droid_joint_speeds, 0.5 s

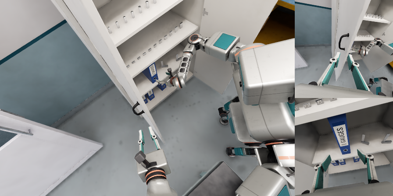R joints 129 45 -97 115 85 -141 -8, 747 -384 645, 52 -63 -58, -77 -63 -1, 100. L joints 151 40 -52 70 -94 101 -59, 783 192 1093, 27 -82 -50, -95 -31 0, 30. Torso joints 10. Camera 660 323 1689, 18 -44 -88, -98 -2 -19

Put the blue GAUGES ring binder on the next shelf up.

done
